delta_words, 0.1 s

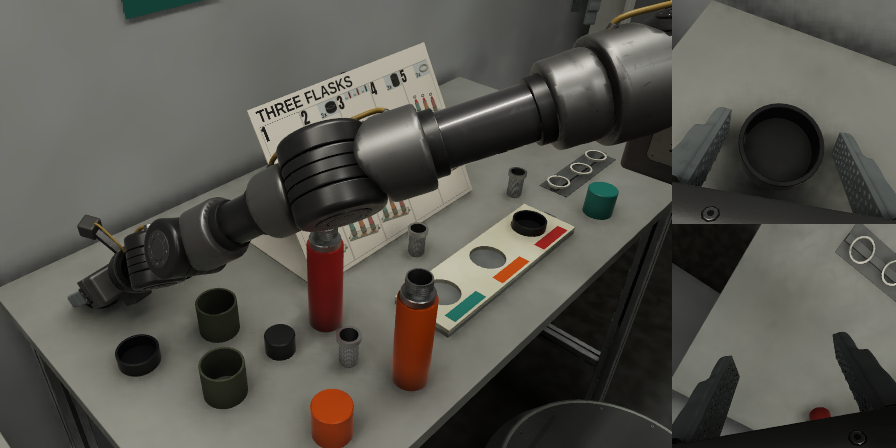R 513 415 1337, 0 100 0, 5 0 -100, 73. L -369 662 761, -63 62 47, 60 0 80, 78. Base. Camera 687, 0 58 81, 100 0 0

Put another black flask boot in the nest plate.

R right 0 L right 1 up 1 tipaway 0 close 23 B500500500
